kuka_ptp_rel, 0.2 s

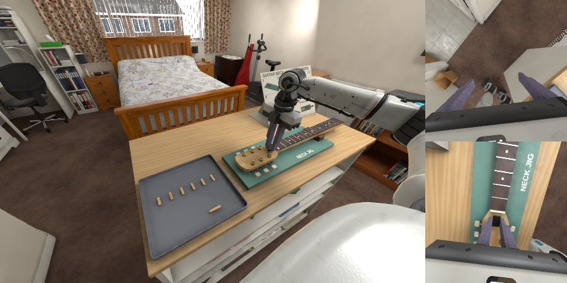R joints 78 82 -73 95 -91 96 107, 405 -502 75, 0 0 -100, -100 8 0, 21. L joints 122 59 -104 99 -72 101 -92, 439 322 202, 0 0 -100, 74 -68 0, 128. Torso joints 365. Base. Camera 142 -47 466, 66 -42 -62, -54 -84 0

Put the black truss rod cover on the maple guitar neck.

R: PTP_REL {A1 -0.73, A2 0.10, A3 -0.39, A4 0.07, A5 -0.16, A6 -1.11, A7 -0.03}
R: GRIP(0.0)
